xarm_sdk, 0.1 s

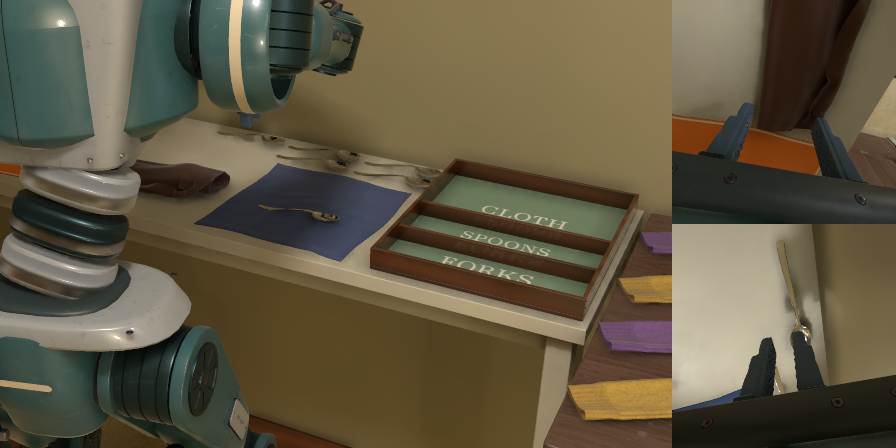R 611 -50 61, 23 -8 -97, 94 -24 24, 19. L 473 153 67, -1 0 -100, -98 21 1, 60. Base. Camera -992 -492 719, 87 16 -46, 18 -98 1
right.set_servo_cartesian([610.8, -49.9, 61.2, 166.0, 1.1, 75.2])
right.set_gripper_position(145)
left.set_servo_cartesian([472.6, 152.6, 67.2, 179.5, -0.1, -102.1])
left.set_gripper_position(462)
base.move(0.0, 0.0, 0.0)

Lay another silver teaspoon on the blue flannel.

right.set_servo_cartesian([627.4, -42.7, 54.7, 165.3, 0.6, 75.2])
left.set_servo_cartesian([472.4, 152.5, 67.0, 179.5, -0.1, -102.1])
